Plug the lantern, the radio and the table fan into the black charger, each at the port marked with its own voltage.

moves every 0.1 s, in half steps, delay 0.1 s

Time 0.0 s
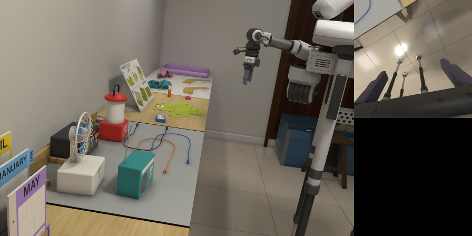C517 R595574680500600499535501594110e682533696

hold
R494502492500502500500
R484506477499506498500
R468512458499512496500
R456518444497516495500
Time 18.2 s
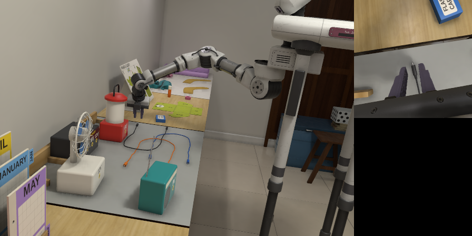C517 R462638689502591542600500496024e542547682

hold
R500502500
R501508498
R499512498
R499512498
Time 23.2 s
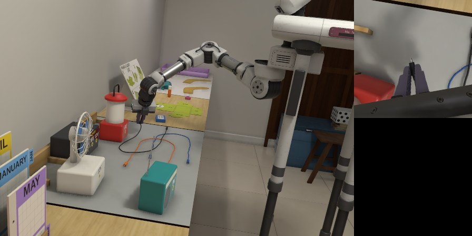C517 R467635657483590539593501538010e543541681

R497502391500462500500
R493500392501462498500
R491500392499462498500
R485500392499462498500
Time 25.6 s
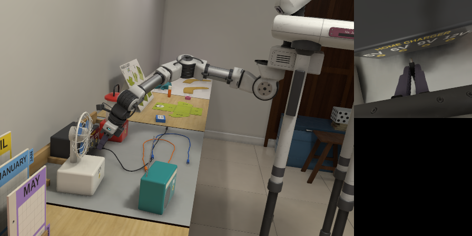C517 R437639572458591505511500599010e515555637

R484504491
R485502500
R487500503
R487500501
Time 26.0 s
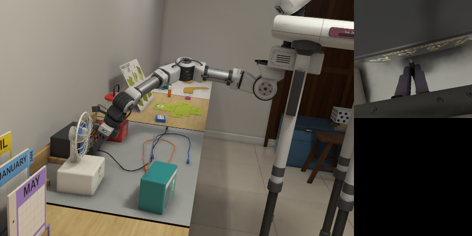C517 R433640570458591505511500599010e514558633

R487498501
R487498501
R487498503
R485500502
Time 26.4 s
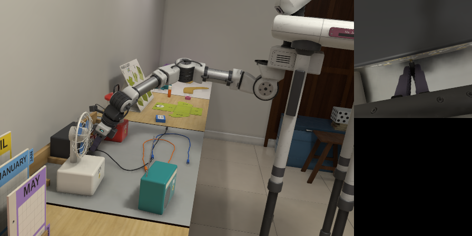C517 R431640571459591505511500599010e513559631

R485500502501498502500
R485500502
R485500502
hold
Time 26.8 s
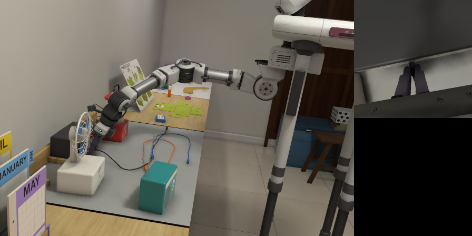C517 R429640571459591505511499599010e513559630

hold
R496500501
R502500501
R502500499
hold
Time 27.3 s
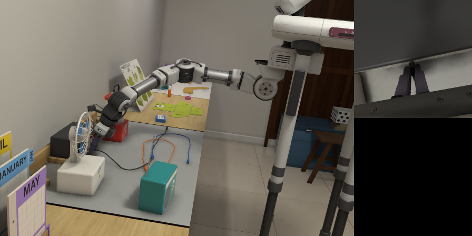C517 R429640571458591505511500599010e513559630

R502500499
hold
R502500499500500500514
hold
hold
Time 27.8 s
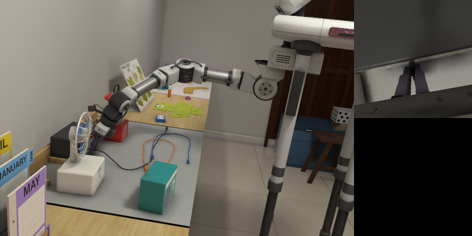C517 R429640571457590505511500599010e513559630

hold
hold
hold
R502490501
R506478502
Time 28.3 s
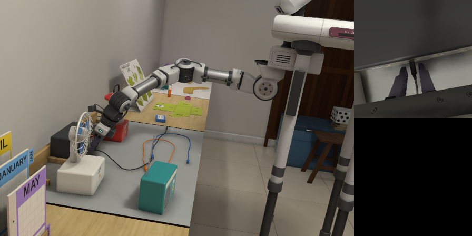C517 R430640570458590505511500599024e513559630

R508466500
R509462498
R509468498
R507476498
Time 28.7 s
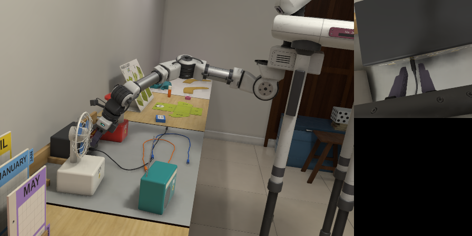C517 R431633570457590505511500599024e514555632

R502488499
R500496500
hold
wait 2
R500502500e498498499
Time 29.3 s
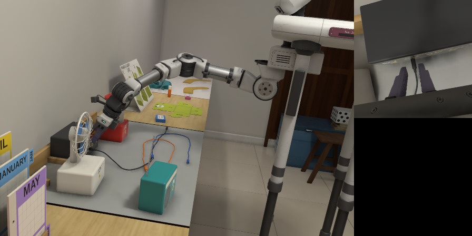C517 R432631570458590505511500599024e514553633

Re498494499
Re499486498
Re497486495
Re499486498
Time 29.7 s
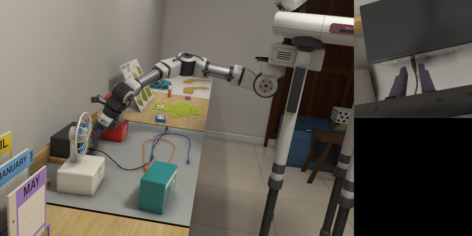C517 R432631570458590505511499599024e514551632

R500500500e499490498
R500500500
hold
hold
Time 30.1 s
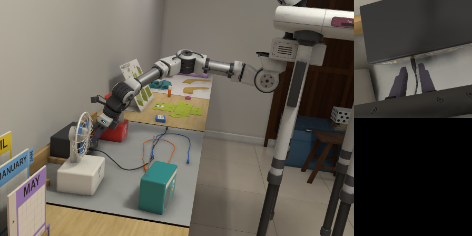C517 R432631570458590505511500599024e514549632

R502498499 B501500500
R507500498 B503500500
R514500496 B506500500
R518502495 B510500500
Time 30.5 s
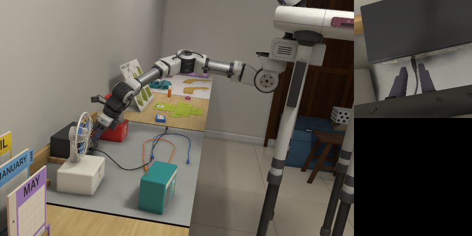C517 R432631570458590505511500599024e513549632

R521500493 B512500500
R523502492 B514500500
R526500491 B514500500
R524500490 B513500500
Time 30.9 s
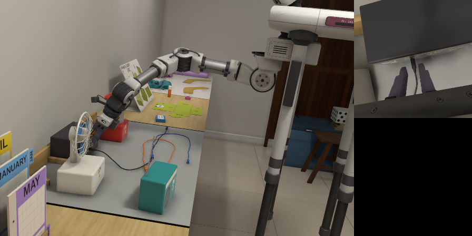C517 R432631570458590505511500599024e509548635

R521500491 B511500500
R517498492 B509500500
R510498494 B506500500
R505500497
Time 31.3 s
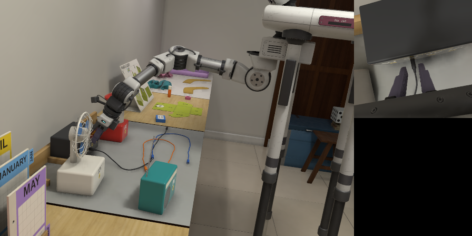C517 R432631571458590505511500599024e505546638

hold
hold
hold
hold
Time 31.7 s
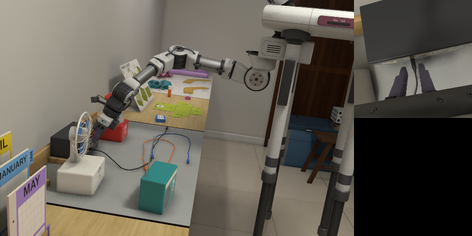C517 R432631570458590505511500599024e504546638

R510502515500506500500
R522502533500512500500
R534502555500520500500
R544504571500526500500
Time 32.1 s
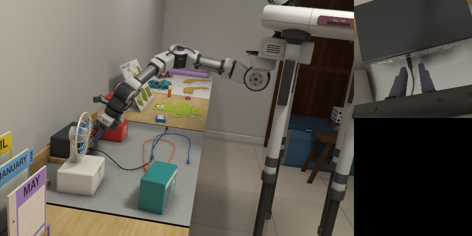C517 R435631575458590507516500599024e506544643

R553504584500532500500
R557506591500536500500
R560506596500536500500
R560506596500536500500
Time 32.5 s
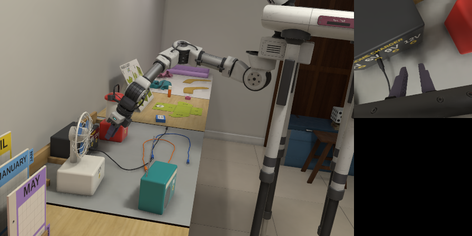C517 R445632590460590516536500593024e509541653

R560506596498536499500
R558506595499538498500
R558506597501538498500
R558506597501536498500
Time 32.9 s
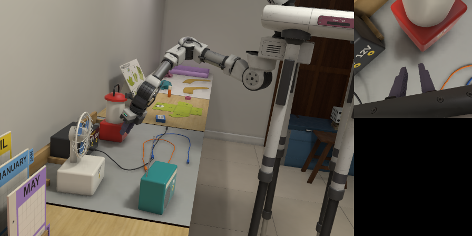C517 R458633611466591525560500580024e516537666

R558506597500536500500
R558506597500536500500
R558506597500536500500
R558506595500538500500
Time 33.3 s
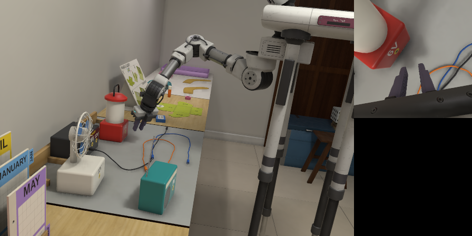C517 R470634631474591533579500562024e526534678

R558506597500538500500
R558506597501536498500
R558506597501536498500
R558506597500536500500e570512553
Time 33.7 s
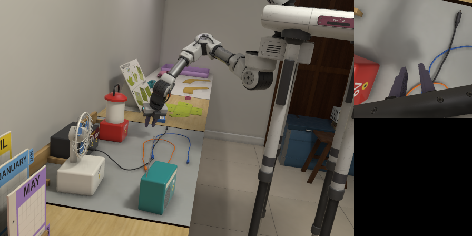C517 R482635652484591539592500538024e538532689

R558506597500536500500e577528557
R556508595500536500500e576520548
R550506587502532501500
R544506573500528500500
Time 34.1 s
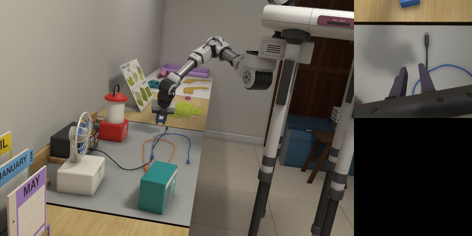C517 R494636672495591541599500512024e553535700

R532504555500522500500
R524504540500516500500
R513502520
R504502507
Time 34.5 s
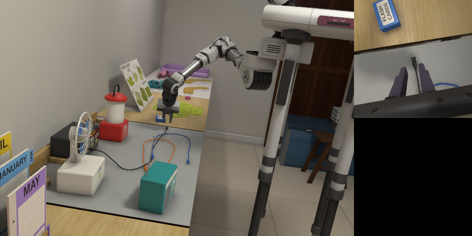C517 R502637684501591542600500495024e562534704

hold
hold
R498512499
R498528501
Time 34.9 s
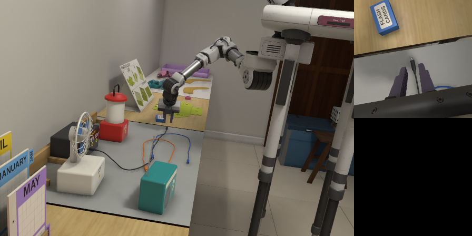C517 R502638685502591542600500495024e563534704

R498542506
R497546510
R499536512
R501522511
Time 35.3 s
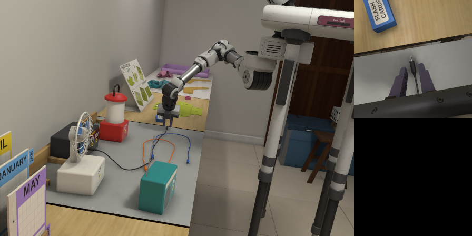C517 R502645686502591542600500495024e561540704

R502514509
R500510506
R501510504501500498500
R501510504501500498476
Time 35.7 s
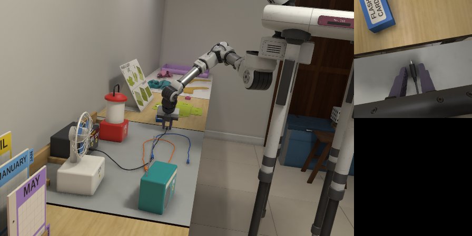C517 R502648688502591542600500495024e561541705

hold
hold
hold
hold
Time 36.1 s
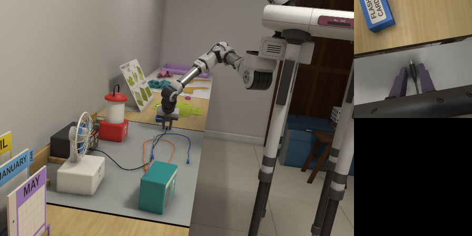C517 R502648688503591542600499495020e560541704

hold
hold
hold
R501496504
R499480502500498500500
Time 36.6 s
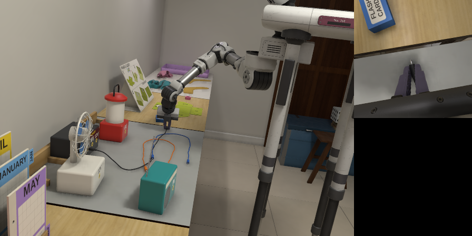C517 R502648688503591542600499495010e560541704

R493456494500492500500
R490442485501486498500
R481448472501476496500
R471464463501468496500
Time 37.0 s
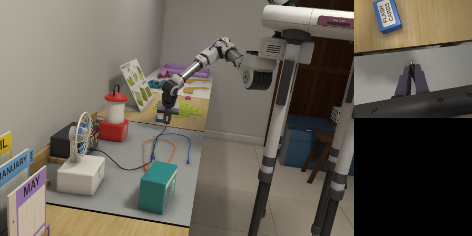C517 R500639686500591542600499502010e562535704

R468478458502464494500
R468486458502462494500
R468492458502462494500
R466498457502462494500
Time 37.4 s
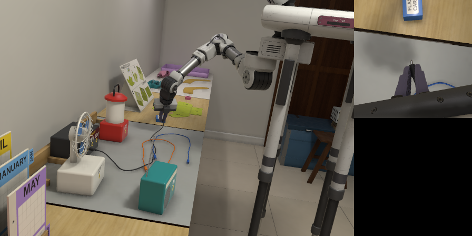C517 R494634678492590542596495529010e557531701

R466500457502462494500
R468500458502462494500e482520497
R468500458501462496500e490532506
R468500458503462497500e482524497
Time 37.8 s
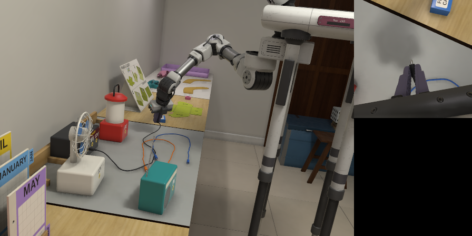C517 R487634669484590540583491554010e552532698

R468500458505460497500e476506489
R467500455503460497500
R469500456504462495500
R469502456505462495500
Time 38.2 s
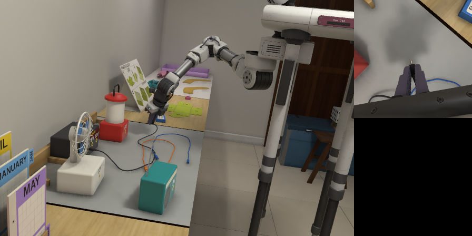C517 R480634659475590536564487576010e547535696

R469502456505462497500
R469502456505462497500
R469504456505462497500
R468504458504462499500
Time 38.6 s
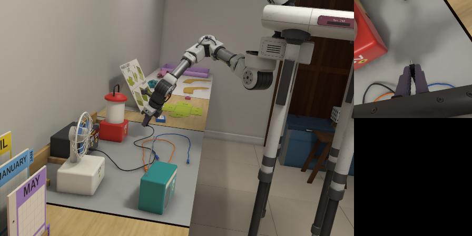C517 R474635650468589532540483590010e541534692

R472506461504466499500
R476506466504472499500
R480506474502478499500
R486504482500484500500
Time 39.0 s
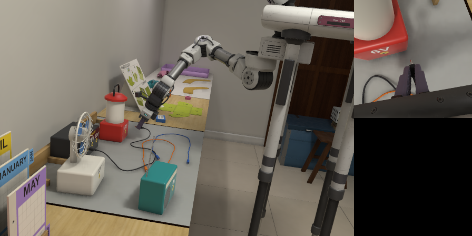C517 R468636642462589526518480596010e536534688

R494502492500492500500
hold
hold
R496504486
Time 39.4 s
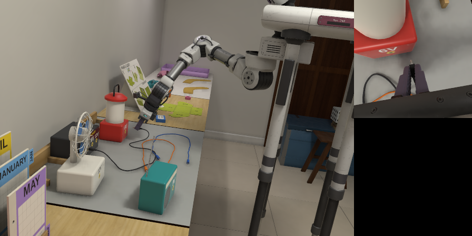C517 R467637641460589524513479597010e535535687

R490510470
R483514458
R481514457500502500500
R481510470
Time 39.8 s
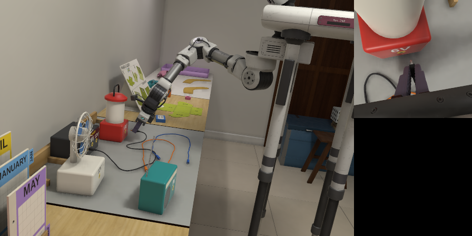C517 R464639634461589524513479597010e531537684

R481506486
R484502500
R485500502
R487498501
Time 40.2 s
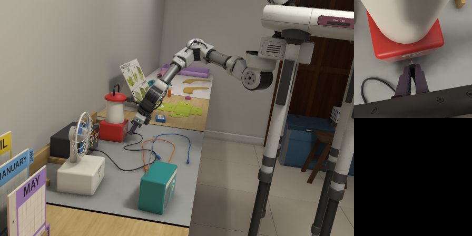C517 R460640632461589524514479597010e527539681

R489498501
R491500502
R493500502
hold
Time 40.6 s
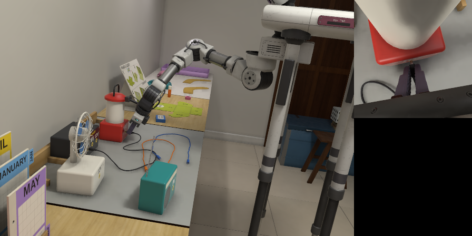C517 R459640632461589524514479597010e526540680

hold
hold
R494504498
R492506500500500500500
R492506500
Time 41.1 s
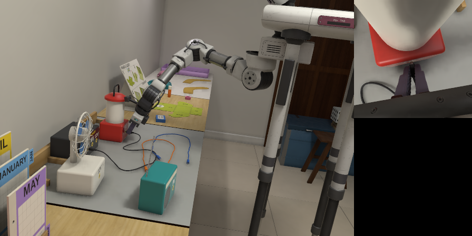C517 R458640632461589525514479597010e526540680

R490506499
R489506501
R487506501
hold
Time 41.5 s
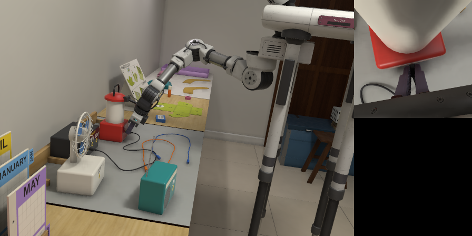C517 R457640632461589525514479597010e525540679

R490506499
R490506499
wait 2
R496504499
R502502499
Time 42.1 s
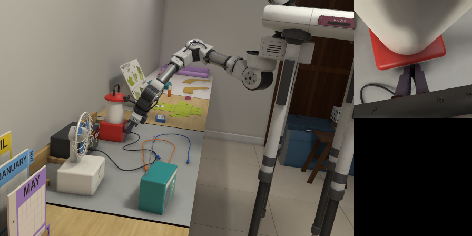C517 R457640632462589525514479597010e525540679

hold
hold
R502502499501500498514
hold
hold
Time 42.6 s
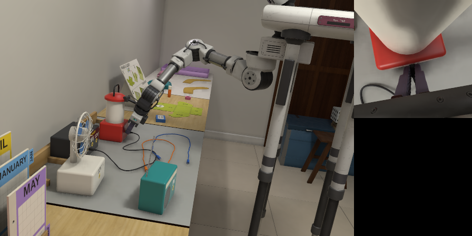C517 R457640632461589525514479597010e525540679

hold
R502500499
hold
hold
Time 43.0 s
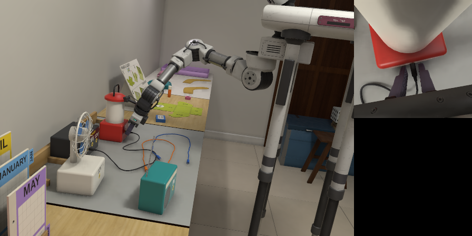C517 R457640632461589525514479597024e525540679

hold
R502490499
R505480497
R505468495499500502500
R508462494
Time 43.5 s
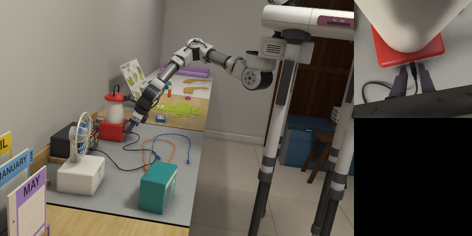C517 R458638632461589525514479597024e526538680

R508466494
R505476497
R502488499
hold
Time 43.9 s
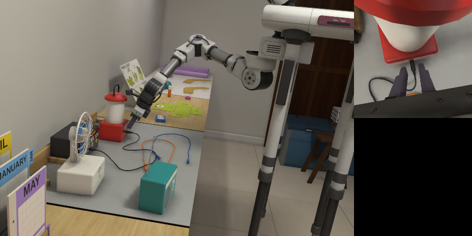C517 R459631631461589525514479597024e528534680

hold
hold
R499500498
R497500495 B500498500
R494500490 B500495500
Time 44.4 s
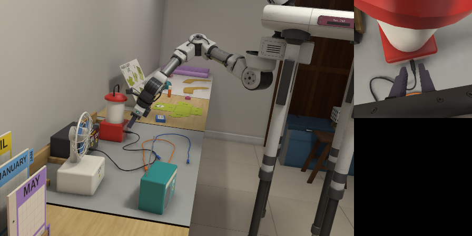C517 R459630631461589525514479597024e528533680

R494500486 B500491500
R493500479 B500489500
R492500477 B500488500
R491500474e483514485 B500487500
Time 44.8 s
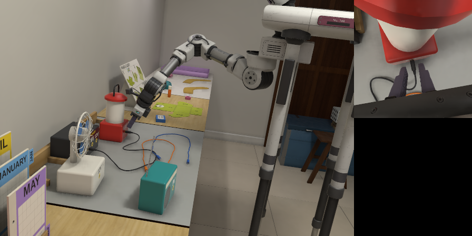C517 R459631631461589525514479597024e527534681

R489500472 B500485500
R489500472 B500484500
R489500472 B500484500
R489500472 B500485500
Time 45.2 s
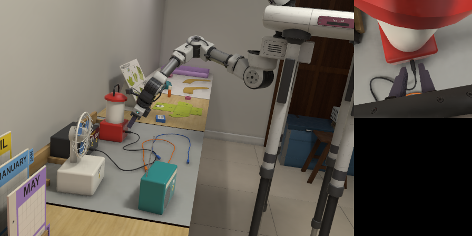C517 R459630631461589525514479597024e526536683

R489500474 B500487500
R492500477 B500489500
R493500479 B500490500
R494500484 B500492500
